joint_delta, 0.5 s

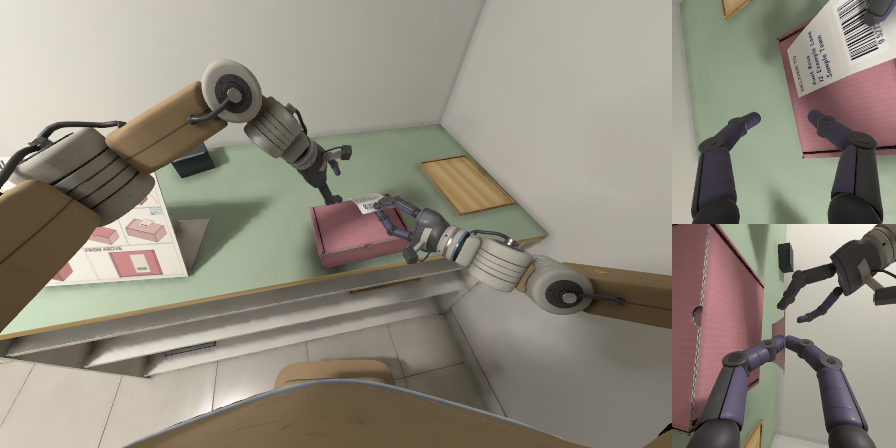R joints 50 57 -86 130 17 -26 61, 435 -110 158, 71 67 -21, 23 5 97, 0, tips 0 -5 145, 0 6 146. L joints 85 6 -68 73 -73 -21 143, 525 -20 154, 38 -43 -82, -91 -2 -41, 55, tips 0 36 146, 0 -36 147. Torso joints 460. Base. Head -2 51. Camera 101 -4 524, 63 -2 -78, -3 -100 0

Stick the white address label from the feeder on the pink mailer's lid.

R557478476459393488627500t500520487i500468479 L496467489467519491492500t500500500i500500500
